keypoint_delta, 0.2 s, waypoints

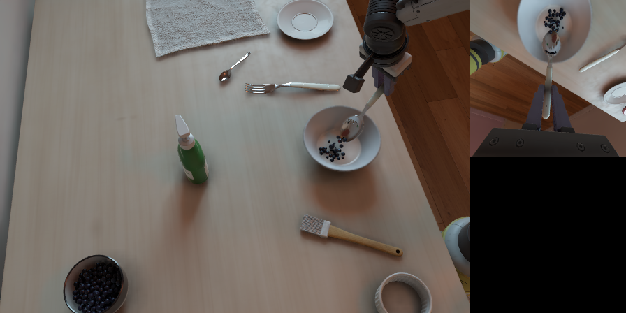R 243 678 517, 24 95 20, -63 0 77, 14. Camera 828, -7 88 48, 100 7 0

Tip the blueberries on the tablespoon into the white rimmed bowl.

R492499494499496518517496496
